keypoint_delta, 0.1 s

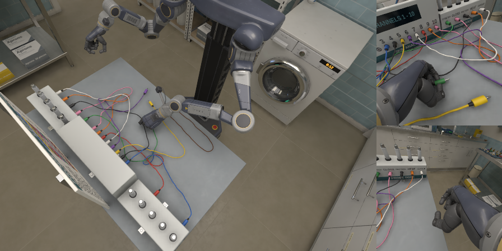R -393 851 857, 9 91 -41, -98 0 -21, 10, tips 17 29 107, 17 65 108, 7 44 74, -10 41 66, -21 39 60. L -121 986 550, -26 91 33, 79 0 62, 1, tips 17 -35 105, 18 -58 107, 6 -43 71, -10 -40 63, -21 -39 57. Base. Camera 982, 9 88 47, 100 -10 0

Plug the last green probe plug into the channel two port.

R500500500505500501496500499t499500500i500500500m500500500r500500500l500500500 L501494500495499497502499503t501489494i502510494m500500497r500500499l500500498 B500500500
